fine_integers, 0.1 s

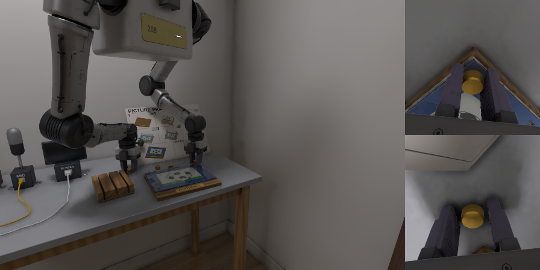R -192 29 15, 0 0 -100, 91 41 0, 36. L 48 213 41, -1 0 -100, 100 10 -1, 24. Base. Camera 567 -555 398, -51 82 -25, 85 53 0
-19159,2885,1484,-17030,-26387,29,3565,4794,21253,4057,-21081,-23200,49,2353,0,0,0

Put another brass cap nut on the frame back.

-19165,2886,1521,-17029,-26377,25,0,4796,21252,4057,-21076,-23213,20,0,-17,-22,1
